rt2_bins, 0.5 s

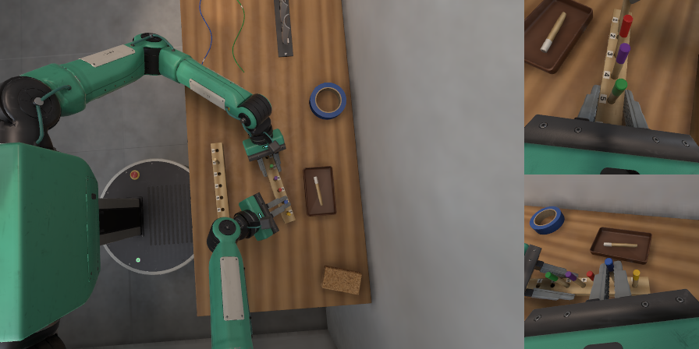R 597 24 108, 75 32 -58, 40 -92 0, 9. L 573 126 28, 18 -68 -71, -96 -26 0, 34. Camera 539 33 977, 0 8 -100, 100 -7 0

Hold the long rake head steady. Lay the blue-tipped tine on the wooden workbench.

0 124 121 130 131 149 115 255 128 128 129 128 128 128 198
